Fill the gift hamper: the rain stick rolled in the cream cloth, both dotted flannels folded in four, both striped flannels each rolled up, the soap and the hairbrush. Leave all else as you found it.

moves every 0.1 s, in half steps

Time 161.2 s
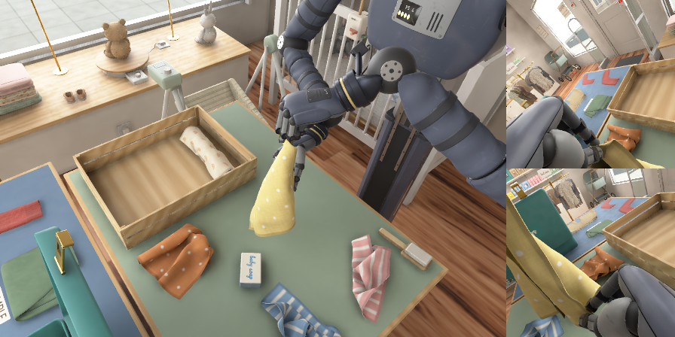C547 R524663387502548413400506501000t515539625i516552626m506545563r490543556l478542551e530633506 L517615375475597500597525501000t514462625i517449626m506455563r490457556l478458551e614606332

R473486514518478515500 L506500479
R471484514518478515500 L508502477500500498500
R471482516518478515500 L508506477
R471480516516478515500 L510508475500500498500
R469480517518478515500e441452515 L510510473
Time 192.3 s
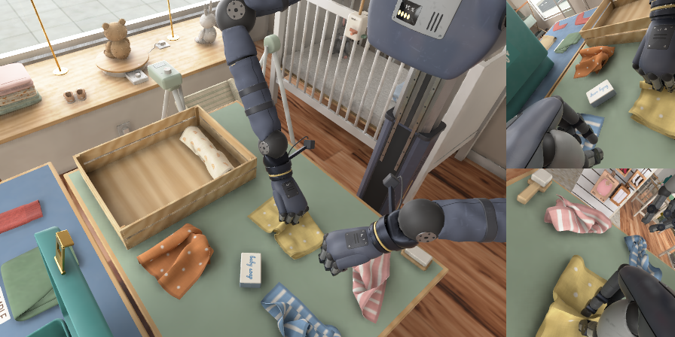C547 R530696386500600500549500413000t513533624i517547624m507545563r489543556l478542551e489590453 L547672343500600509600500500000t515464625i516443626m506457575r490460566l478461560e649607332

R498474500
R500474500
R500474502
R498472502
R498470500
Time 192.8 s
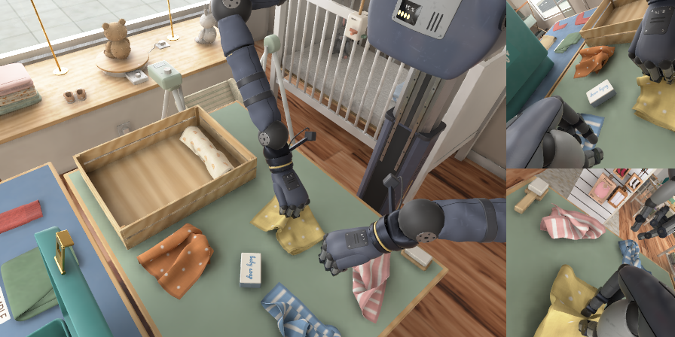C547 R529689386500600500548500413000t513533624i517547624m507545563r489543556l478542551e487585455 L547672343500600509600500500000t515464625i516443626m506457575r490460566l478461560e649607332

R498468500
R498466502
R497464504
R495464503
R496462501
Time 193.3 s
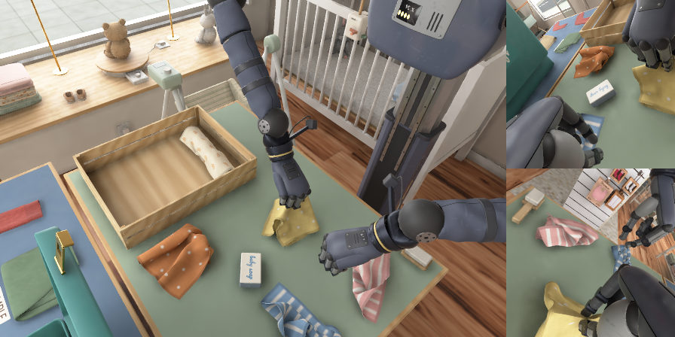C547 R528679386500600500548500412000t513533624i517547624m507545563r489543556l478542551e484578456 L547672343500600509600500500000t515464625i516443626m506457575r490460566l478461560e649607332

R496460501
R493458503
R491458505500506498500
R489458506500510498500
R487460508500514500500
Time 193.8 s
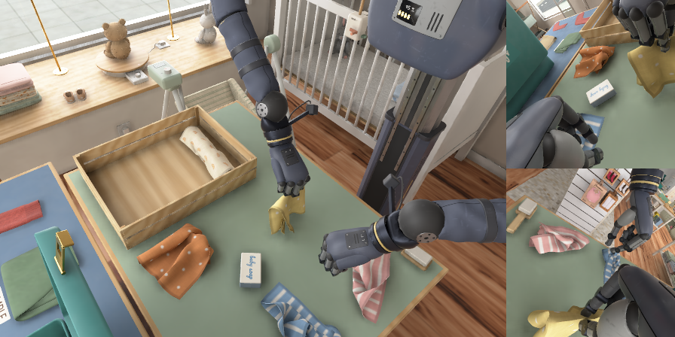C547 R527670387501600500546500411000t513533624i517547624m507545563r489543556l478542551e481569459 L547672343500600509600500500000t515464625i516443626m506457575r490460566l478461560e649607332

R485464508500516500500
R489474506500516500500
R491480503500512500500
R496490501
R498496500
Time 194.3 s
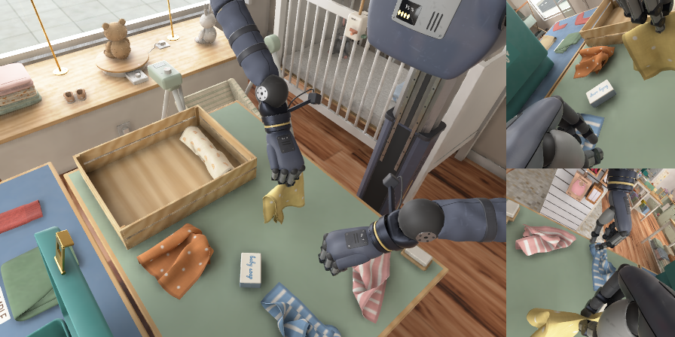C547 R524662388501600500535499406000t513534624i517547624m507545563r489543556l478542551e479570467 L547672343500600509600500500000t515464625i516443626m506457575r490460566l478461560e649607332

hold
hold
hold
hold
hold
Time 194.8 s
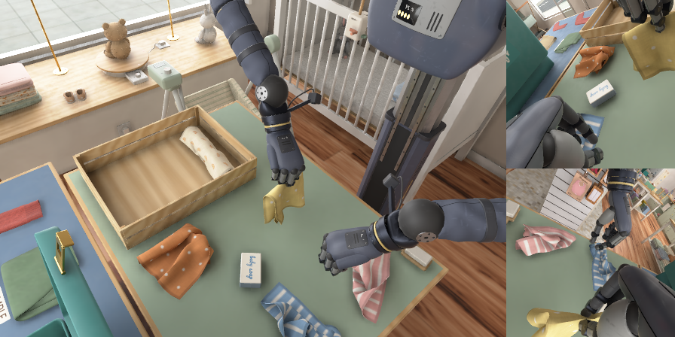C547 R524662388501600500535499406000t513534624i517547624m507545563r489543556l478542551e479569467 L547672343500600509600500500000t515464625i516443626m506457575r490460566l478461560e649607332

hold
hold
hold
hold
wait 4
R495490505500504500500
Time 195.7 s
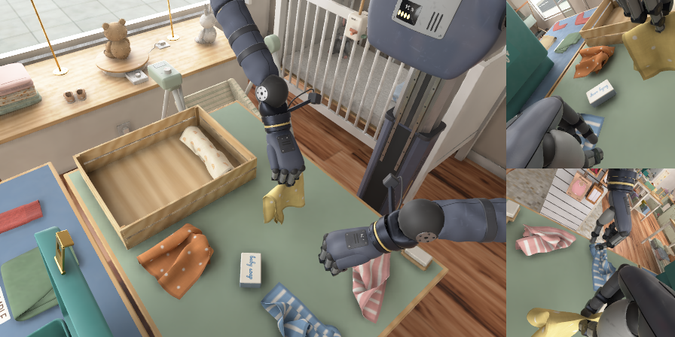C547 R524662388501600500535499406000t513534624i517547624m507545563r489543556l478542551e479569467 L547672343500600509600500500000t515464625i516443626m506457575r490460566l478461560e649607332

R488478510498508500500
R482466513496512499500
R475458518496516499500
R468452521494518499500
R462450522494520499500e496480558
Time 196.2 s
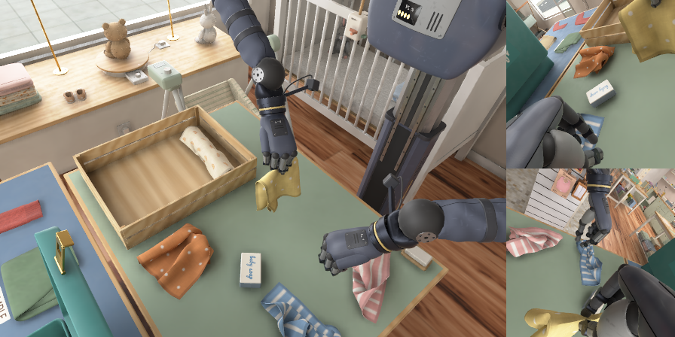C547 R519654391501600497525497403000t513534624i517547624m507545563r489543556l478542551e478567479 L547672343500600509600500500000t515464625i516443626m506457575r490460566l478461560e649607332

R458458523494520499500e498480561
R455466525494522499500
R453478527494522499500
R449488526492522499500
R445492527492522501500
